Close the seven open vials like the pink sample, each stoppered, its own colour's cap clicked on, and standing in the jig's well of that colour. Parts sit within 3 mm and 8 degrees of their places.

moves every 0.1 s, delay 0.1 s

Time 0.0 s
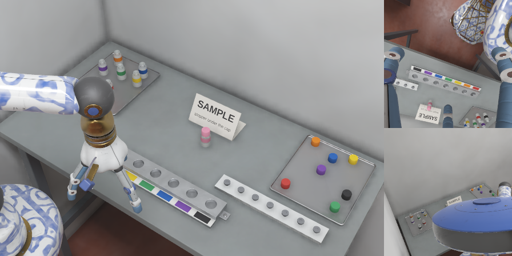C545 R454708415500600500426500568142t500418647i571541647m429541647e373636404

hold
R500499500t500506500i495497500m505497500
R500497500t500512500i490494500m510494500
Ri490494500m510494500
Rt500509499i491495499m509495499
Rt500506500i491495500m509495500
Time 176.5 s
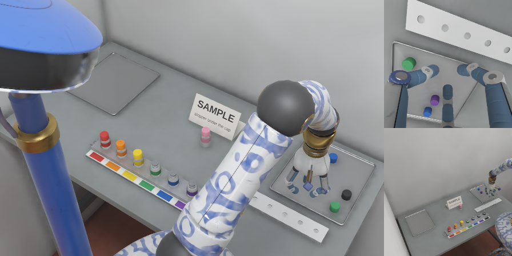C545 R574763455500600500430500571035t500475646i522513647m478512646e538645406

R540508489
R528508492
R514505496
hold
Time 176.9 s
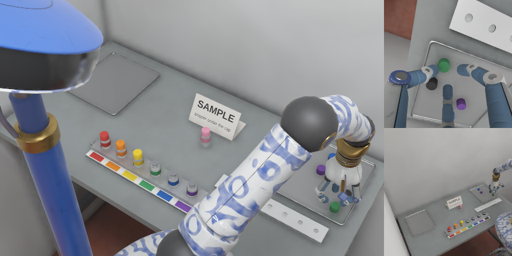C545 R591766450500600500428500569035t500475646i522513647m478512646e547652404

hold
R499500500500499500500
hold
R500500500500500500500
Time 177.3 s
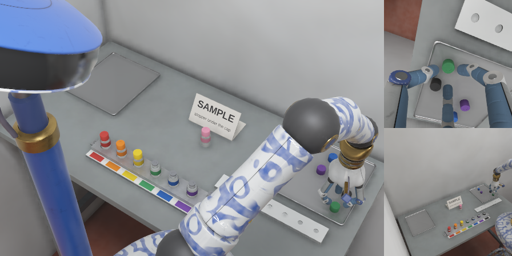C545 R592767450500600500428500569035t500475646i522513647m478512646e548652404

hold
hold
R500508500
R500515499t500502500i498499500m502500500
R500518499t500502499i496498498m503499499
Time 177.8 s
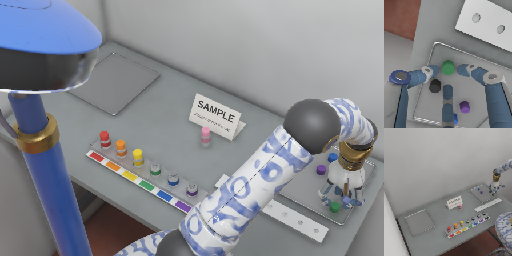C545 R592769449500600500428500569035t500475646i522513647m478512646e548653405

R500515499t500506498i491495496m508496497
R499509500t500501500i499499500m501500500
Rt500504499i495497498m505497498
Rt500497501i504502502m497502502
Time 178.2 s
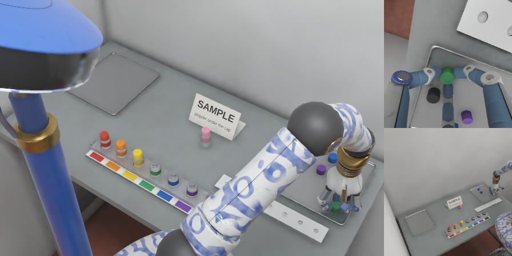C545 R592774449500600500428500569025t500479645i517510645m482511645e550656406

R500500500t500500501i501500502m499500502
Rt500505501i497498502m503498502
Rt500503500i499500500m501499500
Rt500505498i492496497m508495497
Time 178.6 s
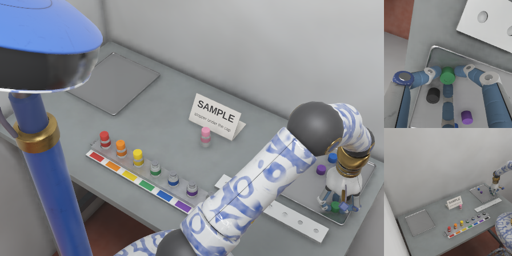C545 R592774449500600500428500569024t500481646i517510647m482510647e550656406

Rt500509496i487493493m513492493
Rt500512494i484491491m516491491
Rm515492492
Rt500511495i486492492
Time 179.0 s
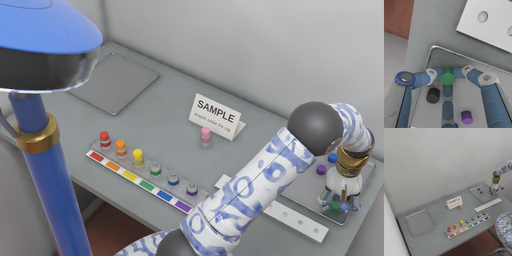C545 R592774449500600500428500569020t500482645i515509646m484509646e550656406

hold
hold
R498489500
R494477501
R483468504500501500500
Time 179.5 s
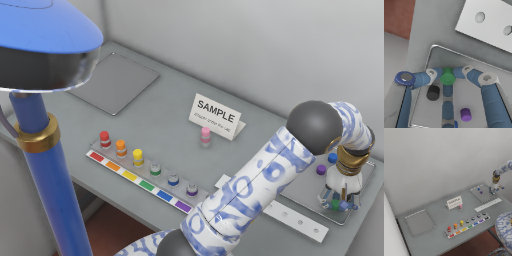C545 R592771449500600500428500569020t500482645i515509645m484509646e550655406

R472465507499502501500
R461471509498502501500
R454479511497503501500
R450487512497504502500
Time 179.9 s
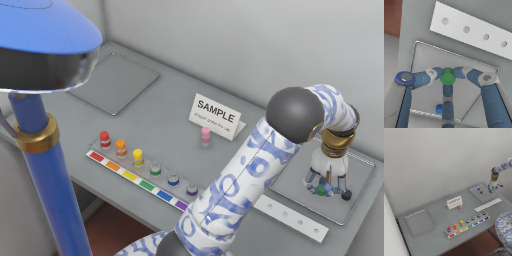C545 R578758452500600499430501571020t500482645i515509645m484509646e540645404

R448492513497504502500
R448496513497504502500
R448497513496504502500i487491492
R449497513496505502500
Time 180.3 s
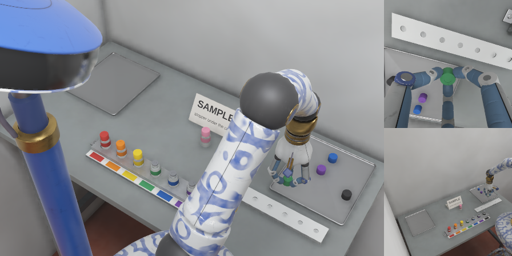C545 R556755457498600494434503575020t500482645i515509645m484509646e529639406

R449497512497505502500
R448498512497505503500
R449498512496505503500
R449497513496505502500
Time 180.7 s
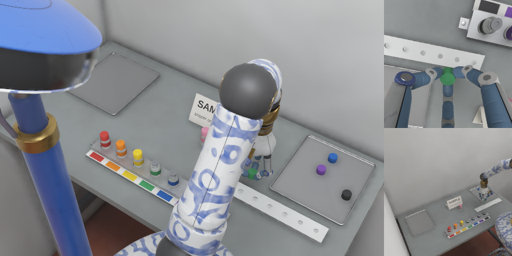C545 R533754462495599489440505580020t500482645i515508645m484509646e520638410

R448497513497505502500
R449497513497505502500
R450498513497505502500
R449498513497504502500
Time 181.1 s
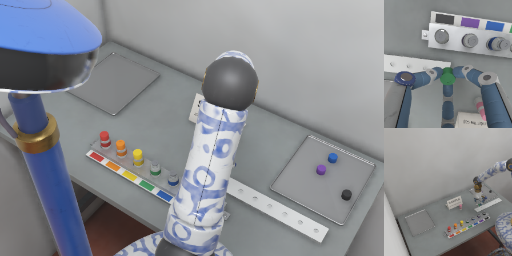C545 R511753467492599485446508584020t500482645i515508645m484509646e513638414

R449498512497504502500
R450499512497504502500
R450500512497504502500
R451503512498504502500
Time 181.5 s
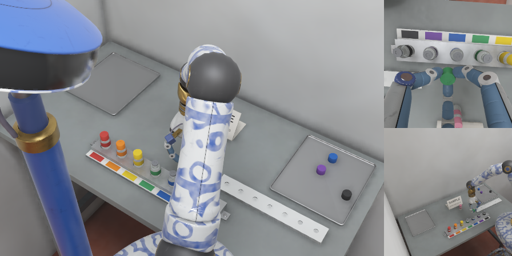C545 R488752472489597481451512586020t500482645i515508645m484509646e506640420

R456506511499503502500
R467510508499502502500
R479512505499502501500
R491508503
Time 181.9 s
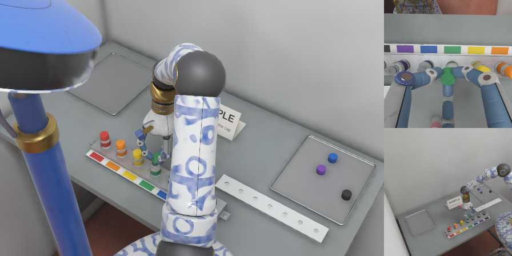C545 R473755476486597478454513588020t500482645i515508645m484509646e500644427

hold
R500500499
hold
hold
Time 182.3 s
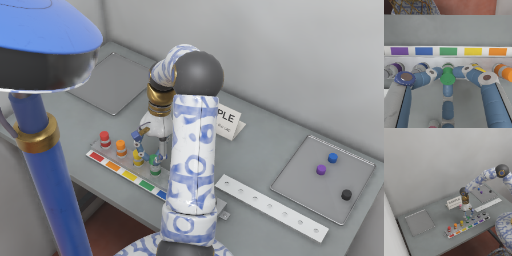C545 R470757476486597478455513588020t500482645i515508645m484509646e499646429

hold
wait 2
R503501504495500504500
R506503508490500508500
R506505508490500508500
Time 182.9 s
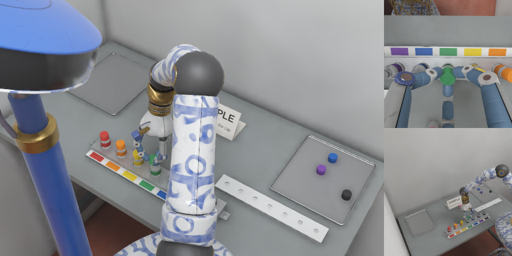C545 R470757476485596478455514588020t500482645i515508645m484509646e500647430

R503505504493500505500
R500504501496500502500
R500503500i487492493m514491492
R499503498
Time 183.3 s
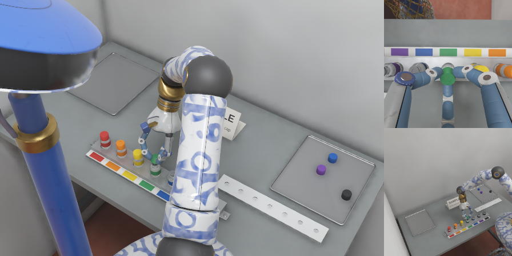C545 R472759479477591466453521586020t500482645i515508645m484509646e504654437

R498502497501500499500
R497501497507500496500
R497500496513500492500
R498499495515500489500
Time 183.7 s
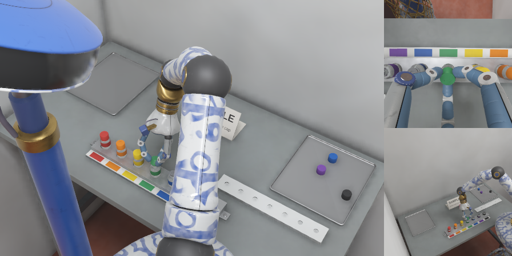C545 R471760478479592468454519587020t500482646i515508645m484509646e503653435

R498500496516500489500
R498501497517500489500
R498501496516500489500
R498500497510500493500
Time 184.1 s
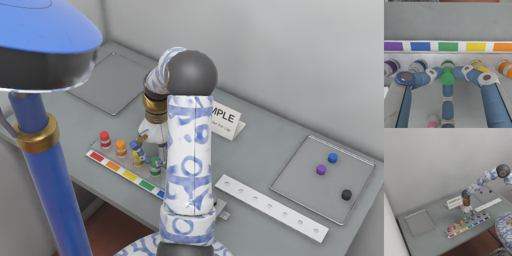C545 R470761477494599492456505590020t500482646i515508645m484509646e495643426

hold
hold
hold
R500503500t500515492i483490490m518489489
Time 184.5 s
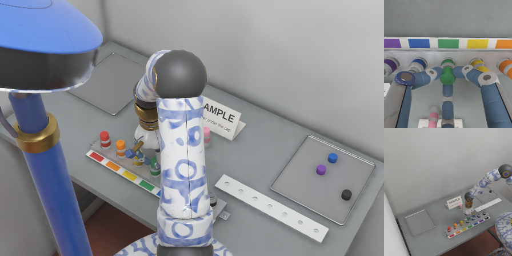C545 R470761477500600500456499590019t500482646i515508645m484509646e491640422

R500505500t500525485i471483479m530483478
R500506500t500531479i464479469m536479468
R500506500t500531479i464479468m536479467
R500506500
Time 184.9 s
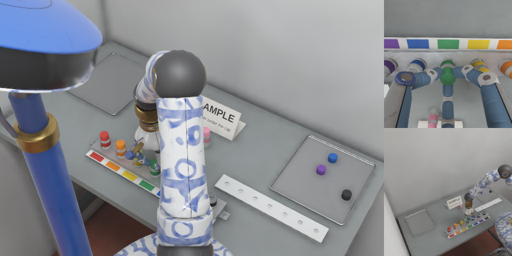C545 R470762477500600500456500590018t500483645i515508645m485509645e491641423

R500507500
Rm535478469
hold
R500502500
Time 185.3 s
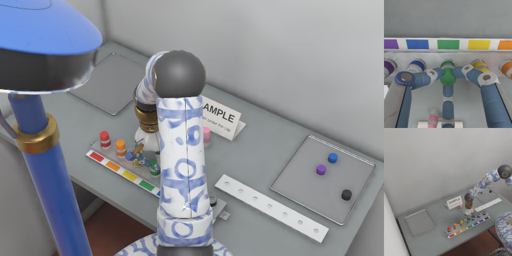C545 R470763477500600501456499590018t500484644i515508645m486509644e491641424

R500499500
R500497500
R500494500
hold
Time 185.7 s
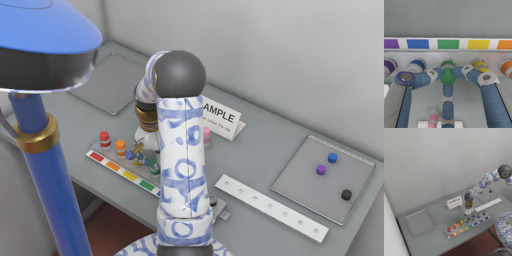C545 R470763477500600500456500590018t500484644i515508645m485509645e491641423

hold
hold
R500502500t500524486i471483479m529483479
R500505500t500508496i489494494m511493494
Rt500499500i500500501m500500501
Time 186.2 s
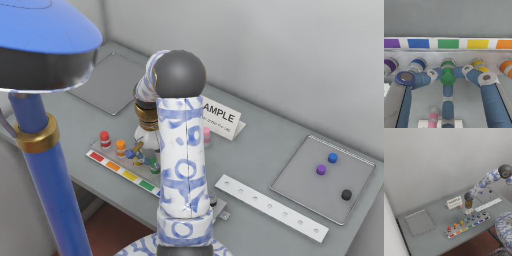C545 R470762477500600500456500590018t500483644i515508645m485509645e491641423

Rt500499500i501500500m499500500
Rt500499500i501501500m499501500
Rt500499499i501501499m499501499
Rt500497499i502501499m498501499
R501499500i502501499m498501499
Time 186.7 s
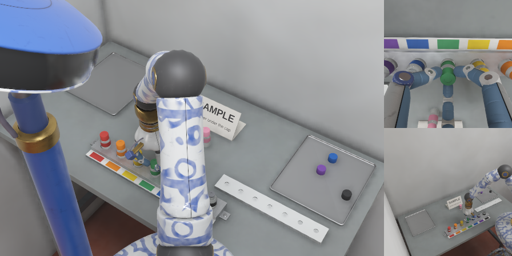C545 R470763477500600500456500590024t500480645i517509646m483510646e491641423

R502489500t500498500i502501500
R506478500t500499501i502502501m498501501
R520471502t500498502i502502501m498501501
R534470503t500498502i502502501m497501502
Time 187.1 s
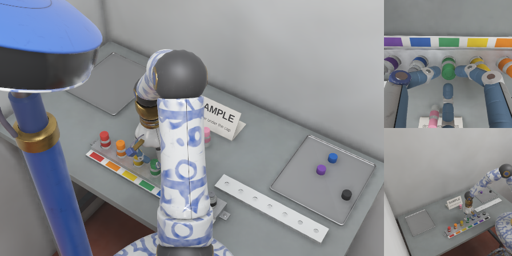C545 R471758477500600500456499590028t500478644i519511645m481511645e492639421

R545479504t500498501i502501501m498501501
R551490504
R553499505t500499500
R553504505
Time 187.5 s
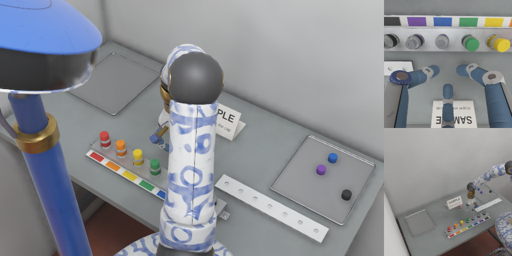C545 R486749478499600501456499590033t500476646i521512646m479512646e499636415

R553507506
R553508505
R553508505500500499500
R553507505
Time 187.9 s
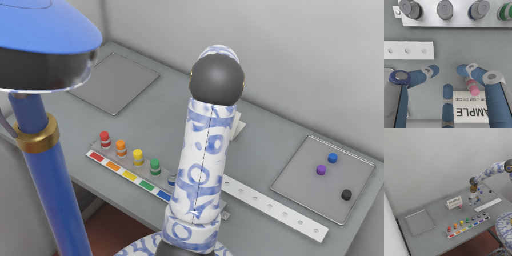C545 R512752481499600500456500590034t500475646i522512647m479512646e508638417

R553507505
R553508505
R553508505
R553507505
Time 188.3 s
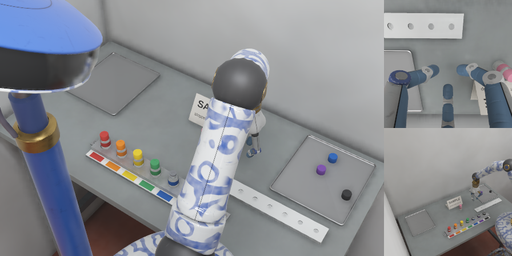C545 R535755484500600500456500590034t500475646i522512647m479512646e519644420

R553507505
R553508505
R553508505
R553508505
